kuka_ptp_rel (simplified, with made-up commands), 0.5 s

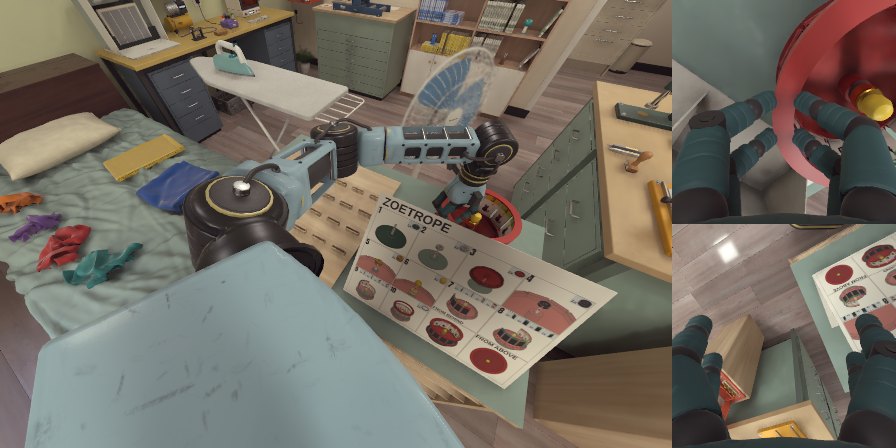R joints 128 55 -106 110 -65 97 144, 418 -216 355, 0 0 -100, 0 100 0, 112, tips 19 -66 131, 19 66 131, -19 66 131, -19 -66 131. L joints 68 40 -68 81 -107 93 15, 551 224 142, 2 -2 -100, 93 -38 2, 10, tips 18 14 130, 19 -12 131, -19 -12 130, -19 14 131. Torso joints 753. Base. Head 59 54. Camera 92 62 624, 30 50 -81, 85 -52 0

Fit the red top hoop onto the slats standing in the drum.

R: PTP_REL {A1 -0.05, A2 -0.09, A3 -0.02, A4 -0.14, A5 -0.01, A6 -0.01, A7 -0.06}
L: PTP_REL {A1 -0.04, A2 -0.10, A3 -0.06, A4 -0.23, A5 -0.04, A6 -0.12, A7 -0.11}
L: GRIP(15.6)
L: SET_thumb({thumb_x 0.1, thumb_y 29.5, thumb_z 14.1})
L: SET_index({index_x 0.0, index_y -41.3, index_z 27.0})
L: SET_middle({middle_x 0.0, middle_y -41.2, middle_z 27.0})
L: SET_ring({ring_x 1.0, ring_y 39.7, ring_z 24.3})
